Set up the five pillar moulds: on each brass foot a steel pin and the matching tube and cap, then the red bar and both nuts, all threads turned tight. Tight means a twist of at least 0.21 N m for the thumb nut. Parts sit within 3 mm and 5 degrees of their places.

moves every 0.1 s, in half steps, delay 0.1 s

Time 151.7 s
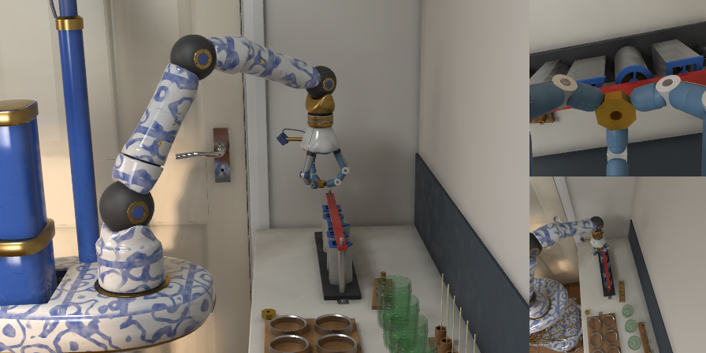C515 R528633732498600504561498579025t500479631i517510632m482510632e460550686

R528508631503462499500
R524522616504468500500
R521534595504476500500
R515544559503486499500
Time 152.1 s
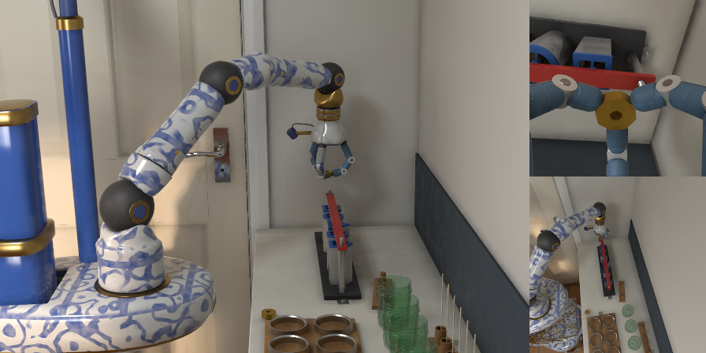C515 R533636759496600504537498593025t500479631i517510632m482510632e473566702

R506544527503492499500i493496496m507495495
R501526507
hold
hold
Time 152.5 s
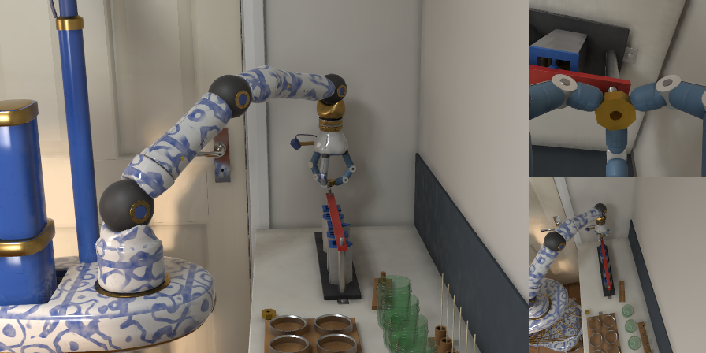C515 R534644765496600505532497595025t500479631i518509632m482509632e477574707

hold
hold
R501500498
R501504498
R501508498497500501500
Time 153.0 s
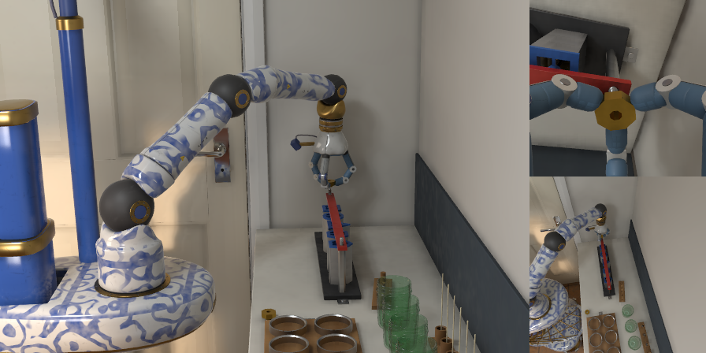C515 R535644765496600505532496595025t500479631i518509632m482509631e477574707

R502510501
R502510501
R501510498
R501512498
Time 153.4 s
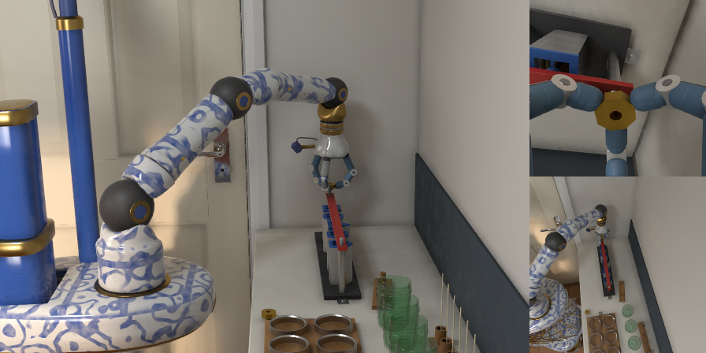C515 R535646765496600504532498595025t500478631i518509631m482509631e478575708

R500510500
hold
hold
R500500500498506499500
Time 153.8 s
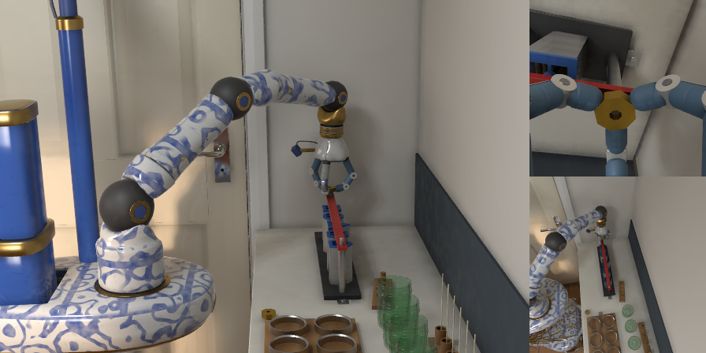C515 R535648765496600504532498595025t500478631i518509632m482509631e478576708

R498498499495540498500t500508496i489493493m511494493
R497498497492576494500t500510495i488493492m512492492
R497498497494592495500i487493492
R498496499496596498500
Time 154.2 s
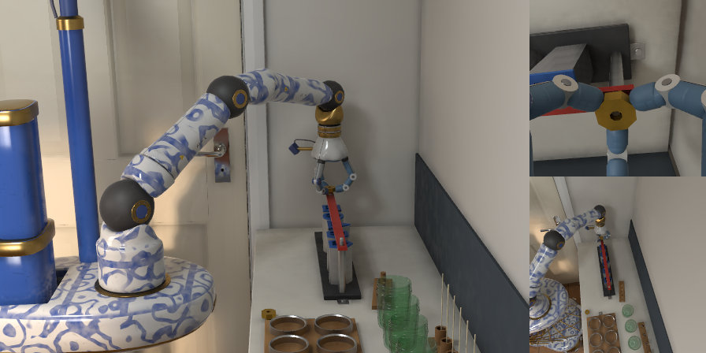C515 R535648765500600500566500576024t500480631i517509631m482510631e476575710

R498496499500596500500m513491491
R498496499500590500500t500506496i490494494m510493493
R496496498500558500500t500502499i497498498m504497498
R496498498500524500500t500499500i501500500m499500500
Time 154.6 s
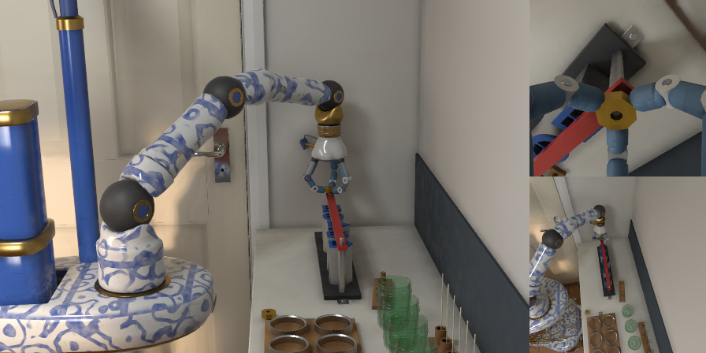C515 R535648765500600499598501518024t500479631i517509631m482510632e474576712

R496498498500508500500t500499500i501500500m499500500
R498498499t500498500i501500500m498500500
Rt500497499i501501499m498500499
Rt500495500i504502499m496502499
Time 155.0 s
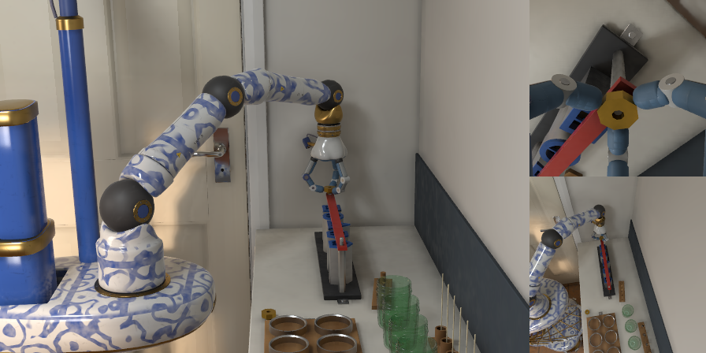C515 R535648765500600500599501511029t500478632i520510632m480512632e473575712

Ri505503500m495503500
R500498500500482500500t500497501i504503501m497502501
R500500500500438500500i502502501
R500500500500404500500t500499501i500501501
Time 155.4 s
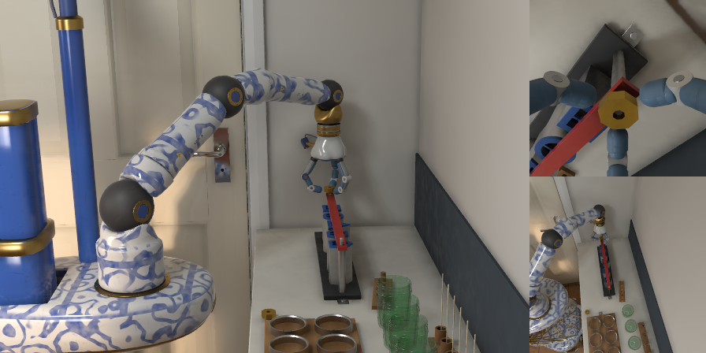C515 R535648765500600499597501523039t500473632i524513632m476514632e473575712

R500500500500392500500
R500500500500388500500
R501500498499388502500
R501498498499390502500
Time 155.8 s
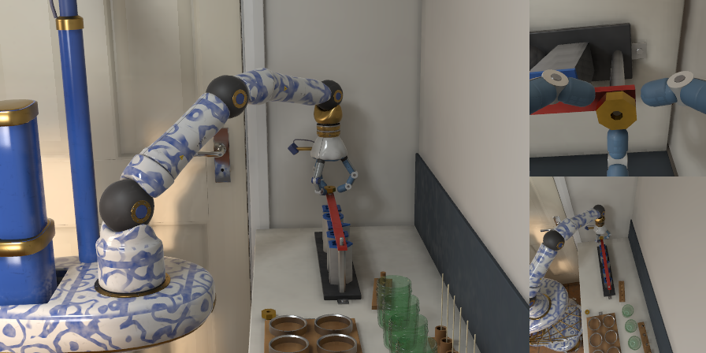C515 R535648765500600500548500588040t500472633i524514633m476514633e476575710

R500500500500390500500
R498500499500390500500e505498494
R500500500499390502500
R500500500499390502500
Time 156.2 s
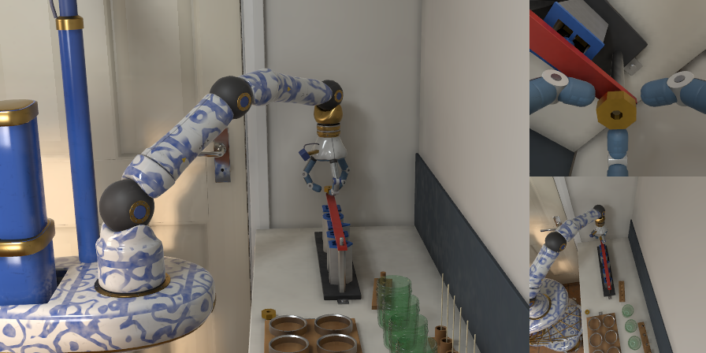C515 R534648765500600499466501594040t500472633i524514633m476514633e478575707

R501500498502390501500
R498498499502390501500
R500498500500390500500
R502500501500390500500t500505500i496498500m504498500
